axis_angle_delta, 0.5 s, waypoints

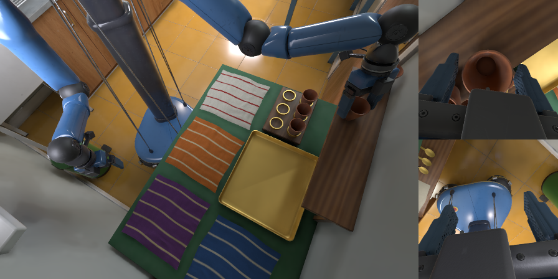R 428 -170 81, 0 0 -100, 0 -100 0, 94. L 544 675 267, 35 0 -94, 1 -100 0, 79. Base. Camera 727 216 796, -38 3 -92, 27 96 -8

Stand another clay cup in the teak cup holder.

right position: 0.0 0.0 0.0
left position: 0.0 0.0 0.1; rotation: 0.68 0.73 0.01 0.5; gripper: 7.4
base: 0.0 0.0 0.0
